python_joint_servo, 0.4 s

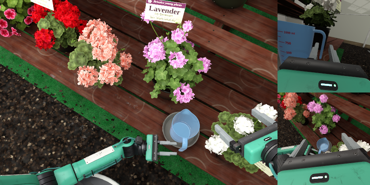R joints 47 51 -21 112 -95 75 -13, 613 -249 746, 48 64 -60, 81 -58 3, 110. L joints 6 -5 -30 70 -55 39 -127, 538 -152 363, 46 -87 19, -88 -47 -1, 32. Torso joints 255. Camera 317 -102 1348, 34 21 -92, 53 -85 0
right.servo_j([0.812, 0.889, -0.373, 1.960, -1.662, 1.312, -0.226])
right.gripper.move(0.110)
left.servo_j([0.113, -0.079, -0.518, 1.221, -0.964, 0.688, -2.211])
left.gripper.move(0.032)
torso.move(0.255)

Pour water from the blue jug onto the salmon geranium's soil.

left.servo_j([0.185, -0.150, -0.543, 1.117, -0.940, 0.645, -2.248])
